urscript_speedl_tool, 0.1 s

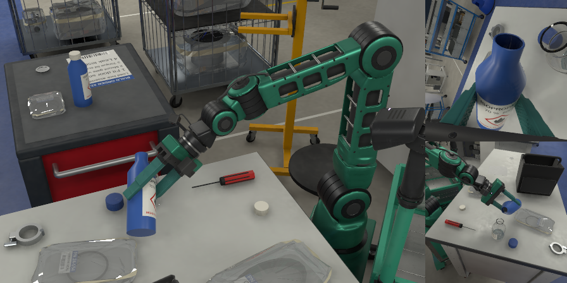R -183 819 904, -71 58 -39, 40 80 45, 64. Camera 1951, 0 59 81, 100 0 0

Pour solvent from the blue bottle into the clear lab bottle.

speedl(in_tool([-0.033, -0.060, -0.020, -0.20, 0.33, -0.57]), a=5)
rq_move(147)
